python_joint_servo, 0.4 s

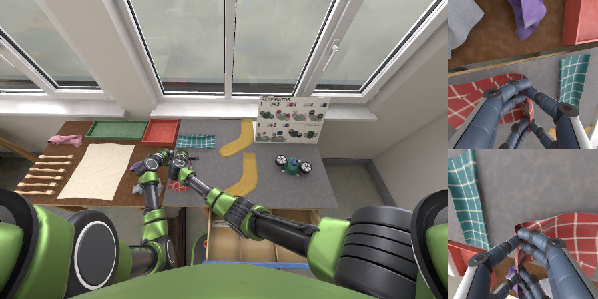R joints -53 26 60 -54 -52 -111, 544 219 829, 32 3 -95, -94 -8 -33, 0, tips 0 -12 144, 12 0 145, -12 1 145. L joints 20 -5 100 40 -48 132, 549 306 829, 32 -8 -94, 92 -23 33, 0, tips 0 11 143, 12 2 146, -12 -1 145. Torso joints 658. Base. Head 0 57. Camera 103 2 1651, 54 0 -84, 0 -100 0
right.servo_j([-0.923, 0.450, 1.049, -0.934, -0.915, -1.938])
right.gripper.move(0.000)
right.move_thumb(0.000, -0.012, 0.144)
right.move_index(0.012, 0.000, 0.145)
right.move_middle(-0.012, 0.001, 0.145)
left.servo_j([0.342, -0.083, 1.746, 0.692, -0.842, 2.310])
left.gripper.move(0.000)
left.move_thumb(0.000, 0.011, 0.143)
left.move_index(0.012, 0.002, 0.146)
left.move_middle(-0.012, -0.001, 0.145)
torso.move(0.658)
base.move(0.000, 0.000, 0.000)
head.move(0.002, 0.999)

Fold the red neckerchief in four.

right.servo_j([-0.885, 0.535, 0.801, -1.128, -0.779, -1.717])
right.move_thumb(0.000, 0.006, 0.135)
right.move_index(0.012, -0.014, 0.139)
right.move_middle(-0.012, -0.012, 0.139)
left.servo_j([0.327, -0.013, 1.565, 0.828, -0.715, 2.167])
left.move_thumb(0.000, -0.005, 0.135)
left.move_index(0.012, 0.015, 0.138)
left.move_middle(-0.012, 0.011, 0.138)
